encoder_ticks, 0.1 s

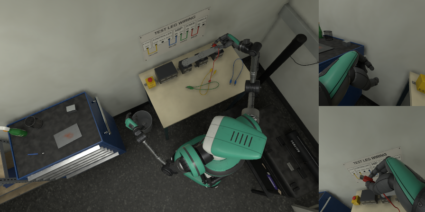R joints 85 42 -12 89 68 -88 65, 551 -258 568, 35 80 -49, 93 -34 12, 2, tips 17 34 124, 16 57 125, 6 45 63, -10 43 56, -22 42 51. L joints 7 22 28 122 33 -61 42, 530 399 200, 67 -38 -64, -67 -67 -31, 12, tips 15 -28 125, 15 -66 125, 6 -44 74, -10 -40 66, -22 -39 59. Torso joints 274. Base. Camera 35 339 1620, 31 -10 -95, -47 -88 -6
3021,2526,1912,3064,2825,1042,2788,2,17,34,124,16,57,125,6,45,63,-10,43,56,-22,42,51,2133,2299,2365,3441,2418,1352,2531,12,15,-28,125,15,-66,125,6,-44,74,-10,-40,66,-22,-39,59,274,0,0,2048

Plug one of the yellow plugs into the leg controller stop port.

3051,2491,1879,3071,2803,1037,2817,0,17,45,121,18,46,121,6,45,63,-10,43,56,-22,42,51,2132,2299,2365,3442,2418,1352,2531,12,15,-28,125,16,-66,126,6,-44,75,-10,-40,66,-21,-38,60,274,0,0,2048
